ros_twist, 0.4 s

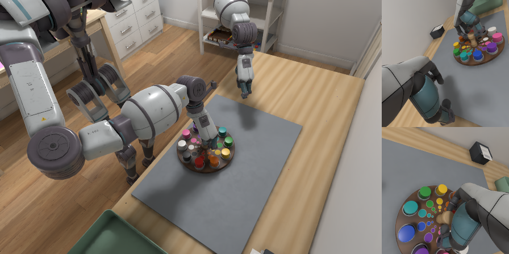R 589 -3 77, -27 13 -95, 83 -47 -30, 23, tips 24 28 133, 25 87 135, 9 56 78. L 614 285 117, 0 0 -100, -65 76 0, 28, tips 24 -25 133, 25 -91 135, 9 -55 92. Base. Camera 930 -486 846, -42 50 -76, 82 56 -8

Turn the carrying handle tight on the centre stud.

right_twist: {linear: {x: 0.007, y: -0.006, z: 0.000}, angular: {x: -0.01, y: -0.01, z: 1.98}}
right_gripper: {position: 0.022}
right_thumb: {thumb_x: 0.000, thumb_y: 0.000, thumb_z: 0.000}
right_index: {index_x: 0.000, index_y: 0.000, index_z: 0.000}
right_middle: {middle_x: 0.000, middle_y: -0.005, middle_z: 0.023}
left_twist: {linear: {x: 0.000, y: 0.000, z: 0.000}, angular: {x: 0.00, y: 0.00, z: 0.00}}
left_gripper: {position: 0.028}
left_thumb: {thumb_x: 0.000, thumb_y: 0.000, thumb_z: 0.000}
left_index: {index_x: 0.000, index_y: 0.000, index_z: 0.000}
left_middle: {middle_x: 0.000, middle_y: 0.000, middle_z: 0.000}
cmd_vel: {linear: {x: 0.000, y: 0.000}, angular: {z: 0.000}}
